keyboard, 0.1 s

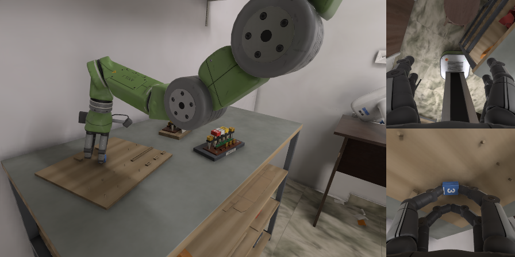R -282 328 553, -19 98 -5, 27 0 -96, 21, tips 18 -18 146, 18 19 146, -18 5 140, -18 -5 140. L -255 166 66, 0 100 0, 16 0 99, 126, tips 18 74 147, 18 -74 147, -18 -74 147, -18 74 147. Base. Camera 357, 2 37 93, 100 -6 0

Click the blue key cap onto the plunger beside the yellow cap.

R> d2 r12 w3 e2 x15 thumb 0 1 0
